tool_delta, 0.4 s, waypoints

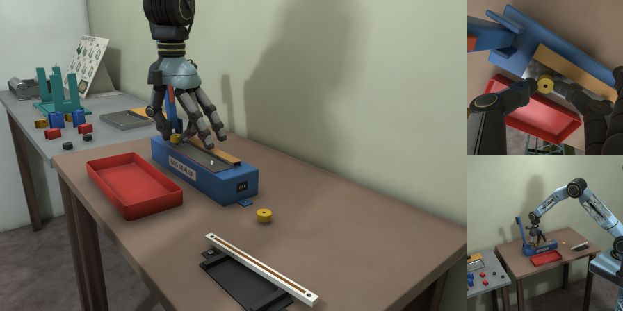R -134 259 817, 0 100 0, 91 0 -43, 21, tips 0 -23 175, 30 106 171, 0 22 178, -30 105 171. Camera 355, 0 36 93, 100 -1 0

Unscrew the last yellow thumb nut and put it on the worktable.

R499500493500500457485t500512496i500490505m500482493r500492504
